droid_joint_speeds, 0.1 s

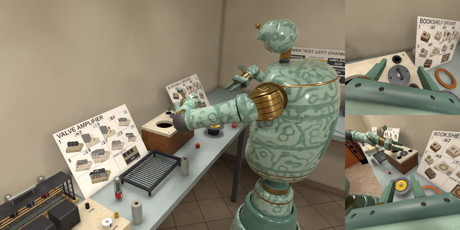R joints -4 50 32 107 -99 97 -87, 409 -383 266, 46 77 -43, 86 -51 2, 40. L joints 73 14 -86 88 29 -55 -100, 609 -73 200, 76 -46 -46, -52 -85 0, 83. Torso joints 359. Base. Camera -106 1066 735, 50 -77 -40, -84 -55 0

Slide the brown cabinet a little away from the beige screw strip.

[0.03, 0.02, -0.04, -0.09, 0.02, 0.01, -0.06, 0.63, 0.01, -0.06, -0.01, -0.08, 0.01, 0.02, -0.02, 0.25, 0.000, 0.017, -0.017, -0.06]
